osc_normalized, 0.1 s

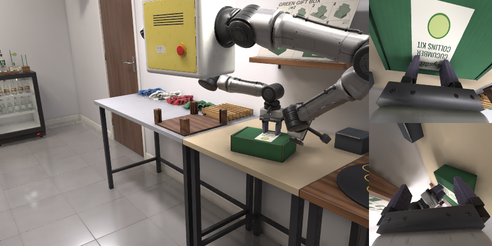R 282 -317 155, 84 24 -49, -52 9 -85, 94. L 371 -128 87, 3 1 -100, -16 99 0, 46. Base. Camera -805 -851 540, 64 71 -29, 73 -68 -4

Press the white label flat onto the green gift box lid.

[0.000, 0.000, 0.000, 0.000, 0.000, 0.000, -0.99, -0.055, -0.010, 0.010, 0.000, 0.000, 0.000, 0.02, 0.000, 0.000, 0.000]
